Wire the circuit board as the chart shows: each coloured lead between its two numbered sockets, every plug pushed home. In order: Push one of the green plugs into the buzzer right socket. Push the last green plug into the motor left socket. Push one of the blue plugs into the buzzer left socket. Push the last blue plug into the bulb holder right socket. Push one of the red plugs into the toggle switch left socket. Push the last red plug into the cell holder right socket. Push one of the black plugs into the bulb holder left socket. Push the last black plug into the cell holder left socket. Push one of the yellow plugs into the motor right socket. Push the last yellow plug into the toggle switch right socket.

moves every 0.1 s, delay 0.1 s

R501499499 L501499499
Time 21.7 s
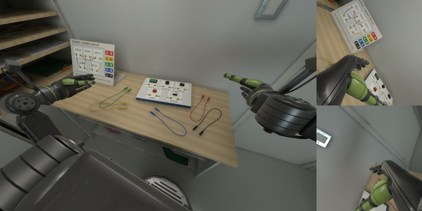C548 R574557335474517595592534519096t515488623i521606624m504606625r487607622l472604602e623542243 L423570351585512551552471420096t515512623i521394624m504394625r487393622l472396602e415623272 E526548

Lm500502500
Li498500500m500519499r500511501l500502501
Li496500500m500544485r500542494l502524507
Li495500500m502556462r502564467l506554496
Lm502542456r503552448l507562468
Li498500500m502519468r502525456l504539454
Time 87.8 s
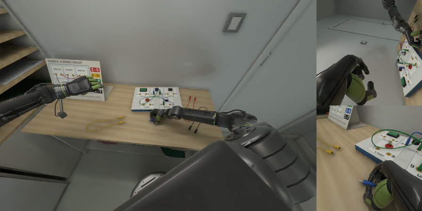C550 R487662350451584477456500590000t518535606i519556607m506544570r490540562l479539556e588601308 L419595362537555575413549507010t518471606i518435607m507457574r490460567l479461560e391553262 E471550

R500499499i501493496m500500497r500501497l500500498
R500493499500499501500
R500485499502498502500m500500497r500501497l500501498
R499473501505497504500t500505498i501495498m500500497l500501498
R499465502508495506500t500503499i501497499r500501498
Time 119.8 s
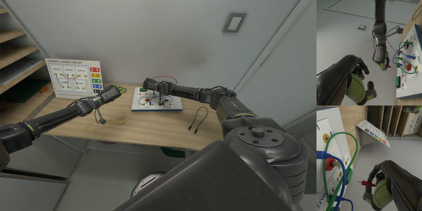C550 R477633409486554583401485492001t518535606i520556608m506545563r489543556l478542551e565583332 L443613370520554581419556483010t518471606i518435607m507457574r490460567l479461560e394566263 E471550

R491518500504490490500
R496515499502494494500t502507497
R498510498501497497500t502504499i500495497
R499505498500499499500t501503499i499496497m500499500l501499500
R499501498m500499501r500500501l501499501
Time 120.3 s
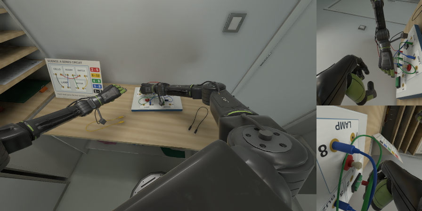C550 R473641410482551584402500479001t518535606i520556608m506545563r489543556l478542551e559583334 L443613370520554581419556483010t518471606i518435607m507457574r490460567l479461560e394566263 E471550

hold
Ri501496498m500500502
R500499499
R500502501499500502500
R500506501498500503500
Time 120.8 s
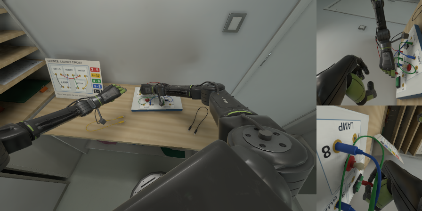C550 R473642410481552583402498479001t518534607i519556608m507545565r490542557l478541552e558584333 L443613370520554581419556483010t518471606i518435607m507457574r490460567l479461560e394566263 E471550

R501506500498500502500
R500504500
R500504499500500501500t500504498m500500499
R500504498
R499502498i501495497
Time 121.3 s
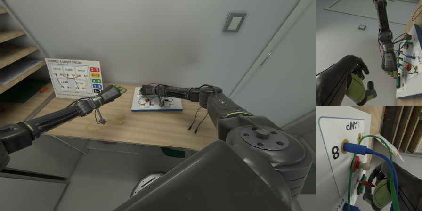C550 R473646411480553582402496479001t518534606i519556608m507545565r490542557l478541552e557587332 L443613370520554581419556483010t518471606i518435607m507457574r490460567l479461560e394566263 E471550

R498500498m500500499
R499500498r500500499l500500499
hold
hold
Rt501507497i501493496
R500500499t502511496i502490494
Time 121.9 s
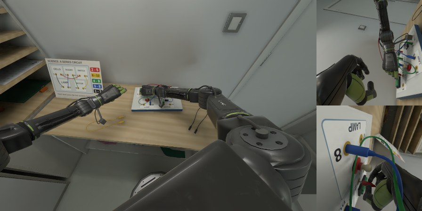C550 R472646411480553582402496479001t518534606i519556608m507545564r490542556l478541551e557588332 L443613370520554581419556483010t518471606i518435607m507457574r490460567l479461560e394566263 E471550

R500501499t501509497i501491495r500501500
R500502498t502510496i501490494m500500499
R501503499t502511494i500488492
R500503499t503513493i503487491r500500499
R500506499t503515492i503485490l500501500
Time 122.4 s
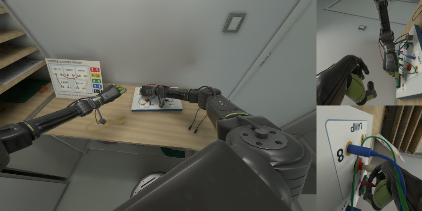C550 R472647411480553582402496479000t518535606i521556608m507545563r490543556l478541551e556588332 L443613370520554582419556483010t518471606i518435607m507457574r490460567l479461560e394566263 E471550

R501507499t503517491i502483488
R501507498t504518489i503482487
R501508498
R501509498
R501510498t505518490i504482487
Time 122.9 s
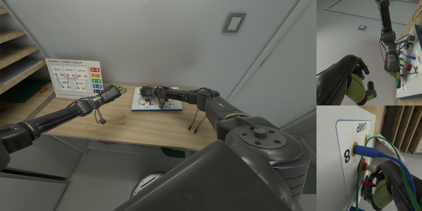C550 R472649411480553583402495479000t517535606i519556608m507545563r490543556l478542551e555590332 L443613370520554582419556483010t518471606i518435607m507457574r490460567l479461560e394566264 E471550

R501511498
R501508498
R501508498
hold
hold
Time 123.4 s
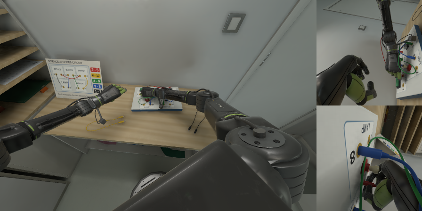C550 R472650412480553583402495479000t516535606i518556608m507545563r490543556l478542551e554591331 L443613371520554582419556483010t518471606i518435607m507457574r490460567l479461560e394566264 E471550

R501504498
R501500498t504513494i503486491
R501499498t501505498i501495497
Rt500499500i500501500
Rt500496500i500503500
Rt500494500i499505500
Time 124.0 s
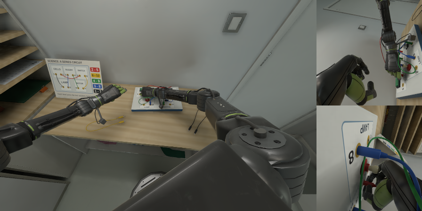C550 R473650410480553582402496479001t516535606i518557608m507545563r490543556l478542551e555590331 L443613370520554581419556483010t518471606i518435607m507457574r490460567l479461560e394566263 E471550

Rt500490501i498511499m500499505r500498504l501498503
Rt501494501i499510499m500498507r500499504l500499503
Rt501497500i499505499m500498508r500498507l500499504
R500496498m500500506l500499502 L499499498
R502487493499499503500i500499500m500501504r500500504l501498504 L495501496499500500500
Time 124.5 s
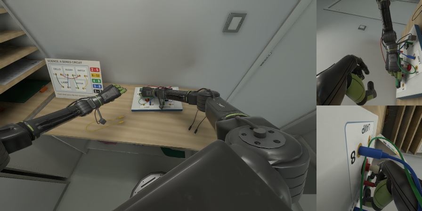C550 R473650410480553582402496479014t517526607i517568607m507542570r490541561l478541555e556590331 L443613370520554581419556483010t518471606i518435607m507457574r490460567l479461560e394566263 E471550

R505477487497498506500m500501503r500500502 L489503494497500500500
R511470481494497511500r500500502l501499504 L484504492496501500500
R518466477491496517500r500500502l501500502 L480505491495501501500
R527467473486495521500 L478506490495500501500
R533470470481494523500r500500501 L479506491495500501500e498492499
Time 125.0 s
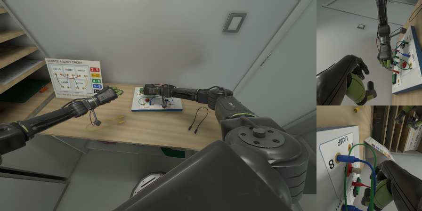C550 R478637402465556575406474476014t517526606i517567607m507543574r490541565l479539559e575586327 L435616367521560578418554480010t518471606i518435607m507457574r490460567l479461560e392563261 E471550

R537475469477494523500 L483505492496501500500e500493500
R540480470475494521500 L487503494497501500500e501495501
R541485470473495517500 L490502495498500500500
R541490468472496514500 L493501497
R542493467471497511500 L496501497499500500500
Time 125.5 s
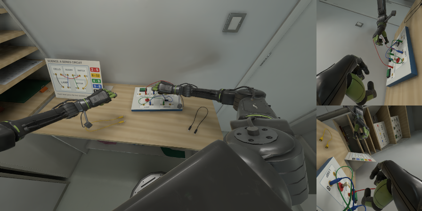C550 R498627385437565543425435489014t517526606i517567607m507543574r490540566l479539559e594577319 L428618364521564574418553478010t518471606i518435607m507457574r490460567l479461560e391561261 E471550

R543495467471497507500
R543496467472497503500
R545499465472498500500t500502500
R544500465472499497500t500505499i500496499m500500499r500500499
R544501465474499495500t500503500i500497500m499500500r500499500
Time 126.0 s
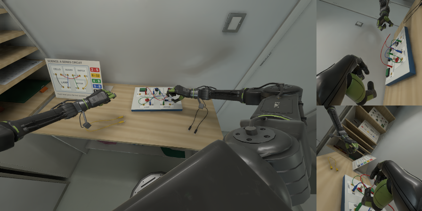C550 R521626365431572504430432523013t517527606i517567607m507543574r490540566l479539559e607564309 L427619364521565573418553477010t518471606i518435607m507457574r490460567l479461560e391561261 E471550

R544504465475499492500t501505498i501494498m500500499r500500499l500500499
R546506464476500489500t500500501i500500501m500500501r500500501l500500501
R545509464479500487500t501503499i501496499m500500499r500500499l500500499
R544512465482500485500t500498501i500502501m500500501r500500501l500500501
R542518466484501485500
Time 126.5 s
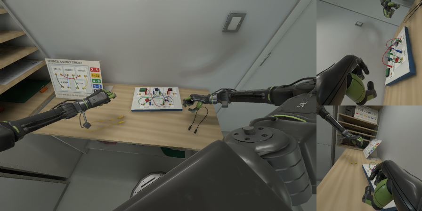C550 R546630346445579472421461547006t518532605i518562607m506543573r490540566l479539559e614551300 L427619364521565573418553477010t518471606i518435607m507457574r490460567l479461560e391561261 E471550

R540523469487502485500
R534527473490501485500
R527528478492501487500
R518527485495501490500
R511525490497501492500
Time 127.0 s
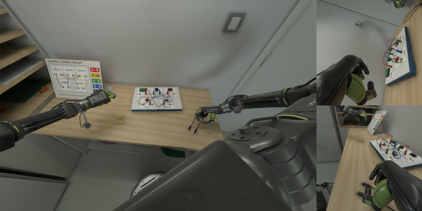C550 R565644332464583456417493555009t518530606i518565607m506543574r490540566l479539560e614548299 L427619364521565573418553477010t518471606i518435607m507457574r490460567l479461560e391561261 E471550

R505519494498500495500
R501512497499500497500
R500505498
hold
hold
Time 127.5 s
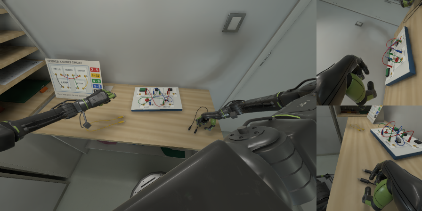C550 R567652330470584454417500556009t518530606i518565607m506543574r490540566l479539560e613551300 L427619364521565573418553477010t518471606i518435607m507457574r490460567l479461560e391561261 E471550

hold
R492503499501501500500
R484508498501502500500
R481513497500503500500
R483516497
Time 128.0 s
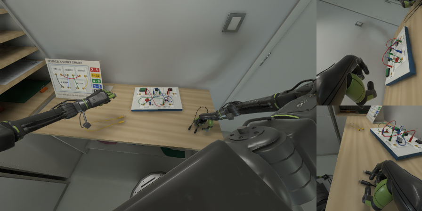C550 R563654329469584456418500557009t518530606i518565607m506543574r490540566l479539560e613553301 L427619364521565573418553477010t518471606i518435607m507457574r490460567l479461560e391561261 E471550

R490516497500501500500
R497514498
R500511499501501500500
R500507499t500505500i500496500
hold
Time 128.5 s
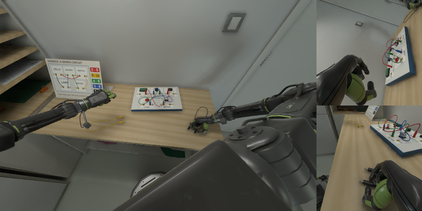C550 R560662329467584456419499559008t518530606i518564607m506543574r490540566l479539560e611559304 L427619364521565573418553477010t518471606i518435607m507457574r490460567l479461560e391561261 E471550

Ri500495500
Ri500495500
hold
Rt500501500i501495500
Rt500499499i501499499r500500499l500500499
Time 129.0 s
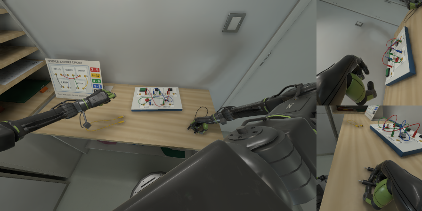C550 R560662329468584457419499559001t518534606i518558608m506543574r490540566l479539560e611559304 L427619364521565573418553477010t518471606i518435607m507457574r490460567l479461560e391561262 E471550

Rt500503498i501496498m500500497r500500497l500500498
Rt500506496i501495496l501500497
R500500498m500500497r500500497
Rt501507497i501493497m500500497r500500497l501501497
Rm500500497r500500497
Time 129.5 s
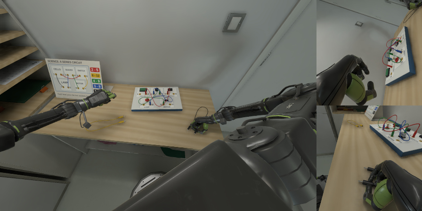C550 R560663329468584457419499559000t518535605i519557607m506543571r490540563l479539557e611559304 L427619364521565573418553477010t518471606i518435607m507457574r490460567l479461560e391561261 E471550

Rm500500497r500500497l500500498
R500499498m500500497r500500497l500500498
R500496498
R499491498m500500497r500501497l500501498
R496486501504498499500t500505498i500496498m500500497l500501498
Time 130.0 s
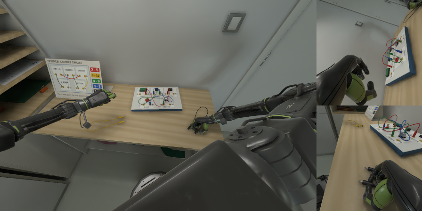C550 R560662329468584456419500559000t518535605i519557607m507543567r490540559l479540554e611559303 L427619364521565573418553477010t518471606i518435607m507457574r490460567l479461560e391561261 E471550

R493481503508496499500t500502499i500498499
R487473505513494499500m500501499r500501499l500501499
R481466508518492499500r500502500l500501500
R474463511522491498500m500501501
R468462515525491498500
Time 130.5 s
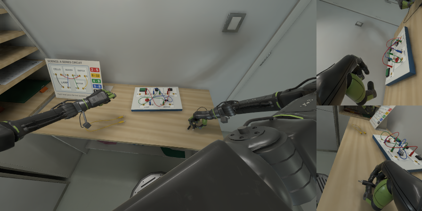C550 R552647334474594478413487547001t518535606i518557608m507544564r490542557l478541552e614548298 L427619364521565573418553477010t518471606i518435607m507457574r490460567l479461560e391561261 E471550

R465464516527491498500t500503499i500497499
R463467517527492498500
R461472519528494497500t501504499i501496498
R460477520528496497500t501503499
R459481519527498498500t501504499m500500499r500500499
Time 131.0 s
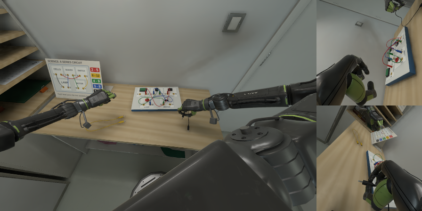C550 R532632346480595524407474525001t518535606i519557608m507545565r490543558l478542552e614546298 L427619364521565573418553477010t518471606i518435607m507457574r490460567l479461560e391561262 E471550

R458484520526500497500t500505498i501495497l500500499
R455488522526502496500t500506497i501494497m500500498
R454492523525503495500t500505498i501495498r499501499e483555521
R452495525525506494500t501506497i501494497
R453500525523509492500
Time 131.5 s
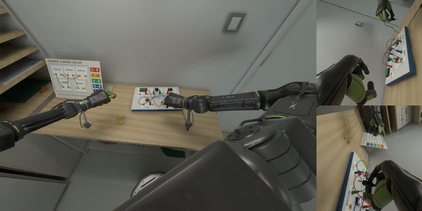C550 R509626360489575565405473516000t518535606i519557608m507545563r490543556l478542551e607570308 L427619364521565573418553477010t518471606i518435607m507457574r490460567l479461560e391561261 E471550

R449499526521511491500t501507497i501493496
R448502527518513490500i501492496
R447505527513514488500t500508497
R448509527508515487500e418539520
R454515523504513487500
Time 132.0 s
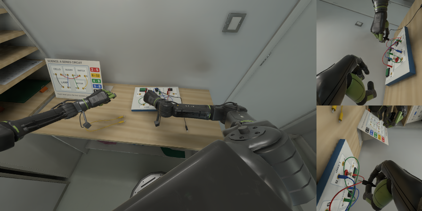C550 R483627376520554582407486533000t518535606i518556608m507545563r489543556l478542551e572601319 L427619364521565573418553477010t518471606i518435607m507457574r490460567l479461560e391561261 E471550

R463522518500511489500
R477526511498508492500
R489525505498504495500
R497520502499502497500
R500514500t501507496i501493496
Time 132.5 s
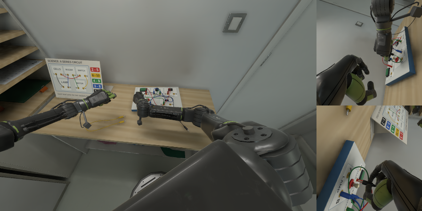C550 R473639381538551577411499545000t518535606i518557608m507545563r489543556l478542551e552607320 L427619364521565573418553477010t518471606i518435607m507457574r490460567l479461560e392561261 E471550

R500507499500500499500t500504498i501495498r500500499
Rt500503498i501496498r500499500
R500500500m500500501r500499501l501500501
Rm500500502
hold
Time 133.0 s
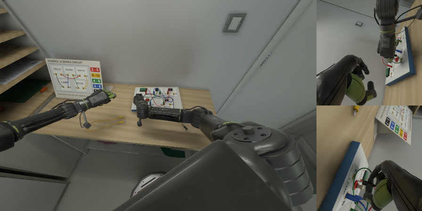C550 R473642382539551577411500545001t518535606i519556608m507545564r490542557l478541552e551608319 L427619364521565573418553477010t518471606i518435607m507457574r490460567l479461560e391561261 E471550

hold
R500501502
R500505504
R500508503
R500509500
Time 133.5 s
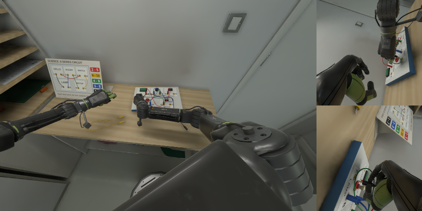C550 R473644383539551577411500545001t518535606i519556608m507545565r490542557l478542552e550608319 L427619364521565573418553477010t518471606i518435607m507457574r490460567l479461560e391561261 E471550

R500505499
R500501500
R499500501
R498499503
R497498506
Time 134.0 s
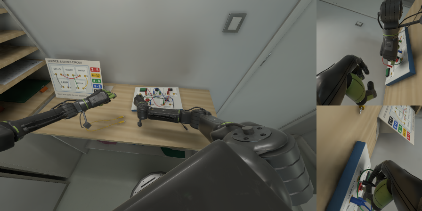C550 R473646384539551577411500545001t518535606i519556608m507545565r490542557l478542552e549609318 L427619364521565573418553477010t518471606i518435607m507457574r490460567l479461560e391561261 E471550

R497498508
R497499508
R497499508
R497498507
R497498504
